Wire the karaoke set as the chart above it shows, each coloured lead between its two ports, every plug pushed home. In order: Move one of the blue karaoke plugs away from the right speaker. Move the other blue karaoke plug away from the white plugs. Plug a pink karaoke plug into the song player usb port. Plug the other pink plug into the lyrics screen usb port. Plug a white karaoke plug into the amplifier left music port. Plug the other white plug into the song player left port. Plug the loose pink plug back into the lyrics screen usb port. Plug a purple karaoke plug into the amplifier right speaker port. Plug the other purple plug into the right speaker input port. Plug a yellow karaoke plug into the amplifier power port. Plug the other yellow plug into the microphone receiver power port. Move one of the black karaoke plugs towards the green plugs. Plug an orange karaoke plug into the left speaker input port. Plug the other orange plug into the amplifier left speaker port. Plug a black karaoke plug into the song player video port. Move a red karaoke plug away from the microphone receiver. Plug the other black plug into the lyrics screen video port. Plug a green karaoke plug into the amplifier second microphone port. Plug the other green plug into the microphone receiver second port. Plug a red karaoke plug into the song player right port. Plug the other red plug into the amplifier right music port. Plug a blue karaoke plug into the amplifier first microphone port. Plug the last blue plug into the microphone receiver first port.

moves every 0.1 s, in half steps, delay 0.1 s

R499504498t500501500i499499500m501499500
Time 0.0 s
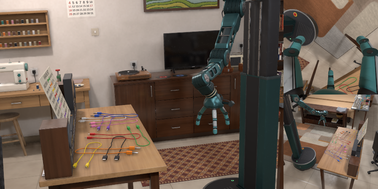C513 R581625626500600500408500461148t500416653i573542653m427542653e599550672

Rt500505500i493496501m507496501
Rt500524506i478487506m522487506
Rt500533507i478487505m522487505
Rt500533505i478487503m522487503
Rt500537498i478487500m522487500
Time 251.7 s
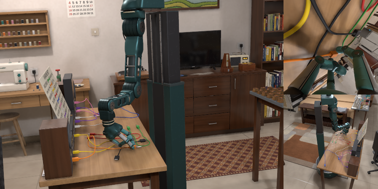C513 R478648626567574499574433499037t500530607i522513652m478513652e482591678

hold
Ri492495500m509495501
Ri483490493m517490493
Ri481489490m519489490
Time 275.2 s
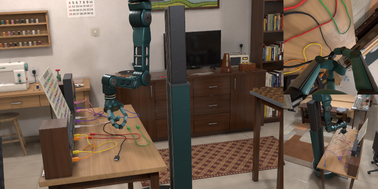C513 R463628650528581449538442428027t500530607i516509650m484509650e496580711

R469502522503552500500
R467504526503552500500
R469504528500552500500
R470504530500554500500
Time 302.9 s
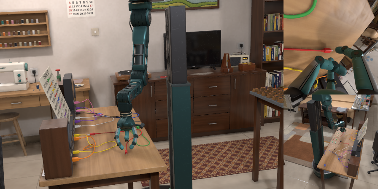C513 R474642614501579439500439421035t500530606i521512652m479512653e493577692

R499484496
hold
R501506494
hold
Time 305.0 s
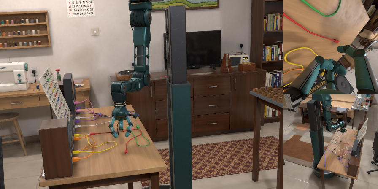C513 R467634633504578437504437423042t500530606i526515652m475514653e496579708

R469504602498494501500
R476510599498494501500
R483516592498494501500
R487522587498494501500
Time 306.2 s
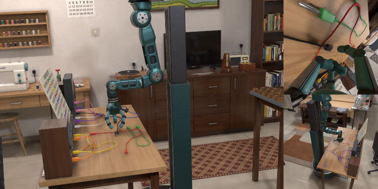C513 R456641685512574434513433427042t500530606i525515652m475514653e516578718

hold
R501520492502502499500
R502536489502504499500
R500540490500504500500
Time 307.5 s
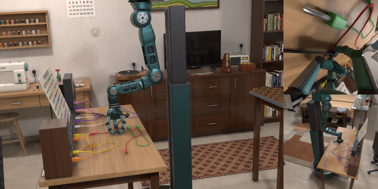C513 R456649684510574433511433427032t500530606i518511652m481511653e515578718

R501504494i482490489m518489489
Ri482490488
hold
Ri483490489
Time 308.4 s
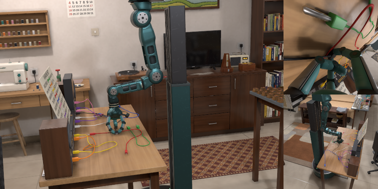C513 R456649684510574433511433427027t500530606i514508648m483510651e516578718

R496458501483504497500
R481450519483518497500
R466452538489532498500
R453460554496546501500
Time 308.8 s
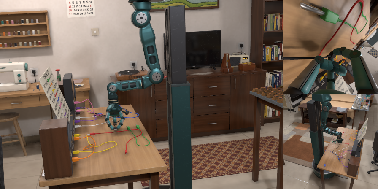C513 R454641687507568427506427432027t500530606i514508648m483510651e517578716

R446470562500552500500
R443476564502554499500
R441476565503556498500
R442478567504556499500
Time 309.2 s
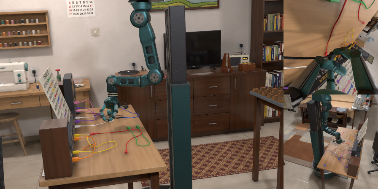C513 R443634700480566428483425436027t500530606i514508648m483510651e516578711

R441478565504554499500
R443480564503556498500
R443480564502556499500
R441480565502554499500
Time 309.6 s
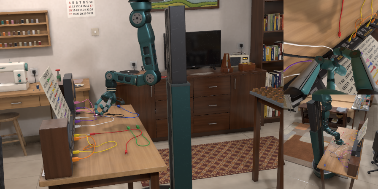C513 R430629716454568443458427447027t500530606i514508648m483510651e511579710

R439478565503554498500
R436478562503556498500
R433478561502556499500
R430480556502552499500
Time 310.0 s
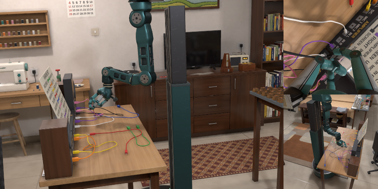C513 R417624731436569466439428467027t500530606i514508648m483510651e504579712

R428484548502546499500
R437494526502530499500
R449502505
R471504494500504500500
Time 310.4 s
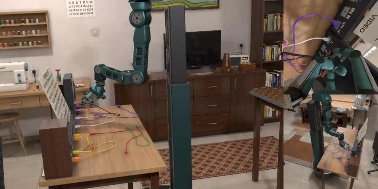C513 R402620743429570488431428487027t500530606i514508648m483510651e492579717

hold
hold
R504502495
hold
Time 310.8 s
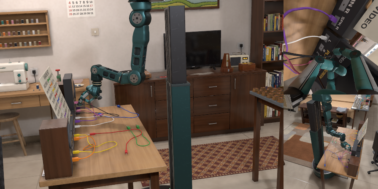C513 R398621743429570490431429489027t500530606i514508648m483510651e489579718

hold
R494502495502500499500
R487502492
R484502492503500500500
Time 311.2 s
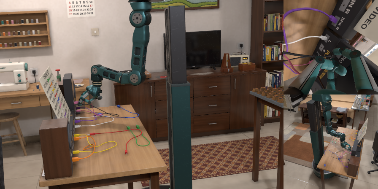C513 R399621743429570489431428489027t500530606i514508648m483510651e489579718

R484502492
R485500493
R488502494
R491502494
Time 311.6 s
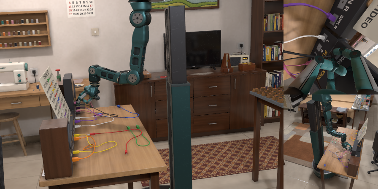C513 R395621742429570490431429488027t500530606i514508648m483510651e486579719

R492502493
hold
hold
R487502492
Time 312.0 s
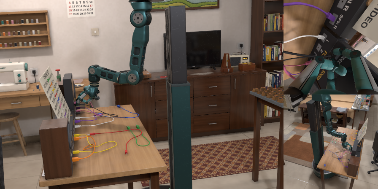C513 R395621742429570491431429488027t500530606i514508648m483510650e486578719

R480502493
R474502492
R471502491
hold
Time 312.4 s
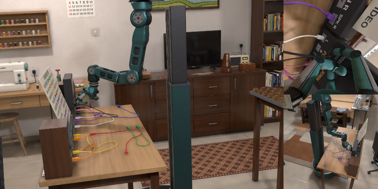C513 R394621742430570491431429488027t500530606i514508648m483510650e484578719

hold
R490502493
R496502495
R505502496
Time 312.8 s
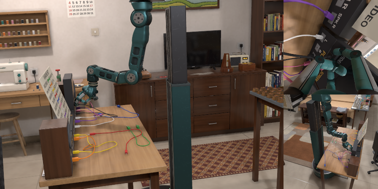C513 R393621741430570490431429488027t500530606i514508648m483510649e484578719

R510500497
R510500497
hold
hold
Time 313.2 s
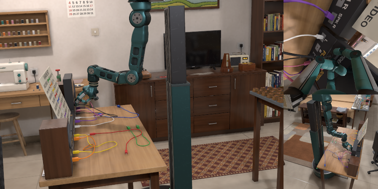C513 R393621742429570490431428488027t500530606i515508648m483510650e485578719

Ri509505498m492504500
Rm490506499
Rm491505497
R504500495i509505500m494504500
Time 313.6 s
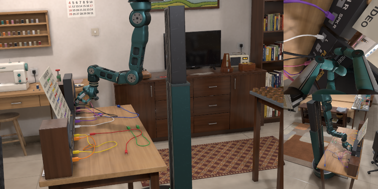C513 R394621742429570490431429488034t500530606i519511647m479512649e485578719

Ri503502504m501500502
Ri498499504m503498504
Ri495497503
Ri497498503m503498502
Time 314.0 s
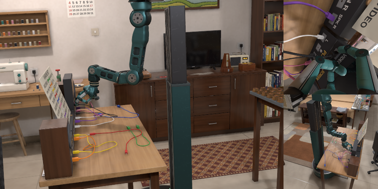C513 R394621742429570490431429488042t500530606i525515650m475515651e486578719

hold
R502502496
hold
hold
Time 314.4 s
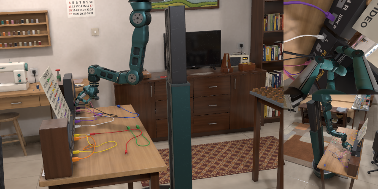C513 R394621742429570490431429488037t500530606i523513652m478513653e486578719

R519486499
R538472497502502499500
R550474481500514497500
R553486461499526496500
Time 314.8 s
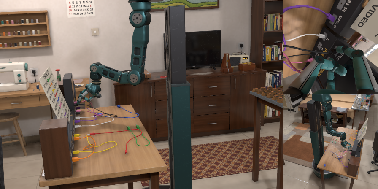C513 R399617742429570492431429489037t500530606i522513652m478513653e488579718

R551498451499532496500
R544506448499534496500
R539510449499532496500
R539512452499532496500
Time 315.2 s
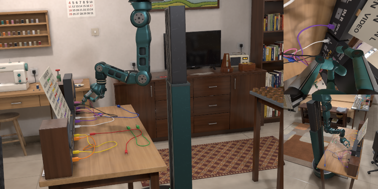C513 R409616733431572508428431506037t500530606i522513652m478513653e499580714

R541516455499532496500
R542520456498530497500
R544522455498530497500
R541524455496530495500
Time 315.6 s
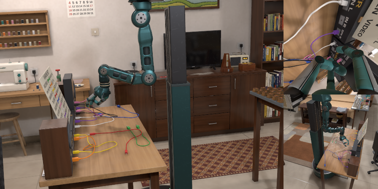C513 R418619725437574522429433522037t500530606i522513652m478513653e506579715

R542526456496528495500
R544528458498528497500
R545530460498528497500
R545528460498528497500
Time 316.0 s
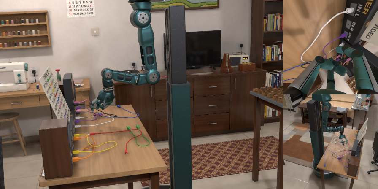C513 R427625717445576534434435538037t500530606i522513652m478513653e510579718

R549528462496528495500
R552528462495528496500
R554526463496526498500
R554526463498526497500
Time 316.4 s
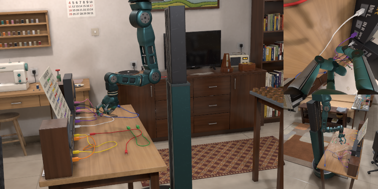C513 R438630710454578543442437552037t500530606i522513652m478513653e512578721

R558524465498526497500
R560524466496526498500
R561522468496526498500
R562522469496526498500
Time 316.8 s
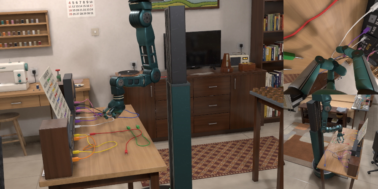C513 R450634704463579549452439563037t500530606i522513652m478513653e512578725

R562520469496526498500
R563520471496524498500
R563520471496524498500
R563518474498522497500
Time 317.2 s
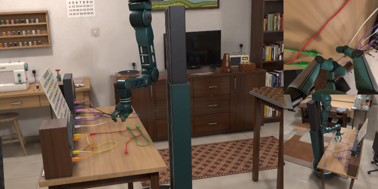C513 R463638698473580553464441572037t500530606i522513652m478513653e509578729

R553516478498520497500
R541514482496516498500
R526510488497510500500
hold
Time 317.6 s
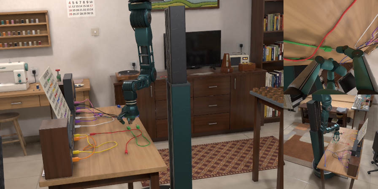C513 R473640695480582554473442577037t500530606i522513652m478513653e507578731

hold
hold
hold
hold
hold
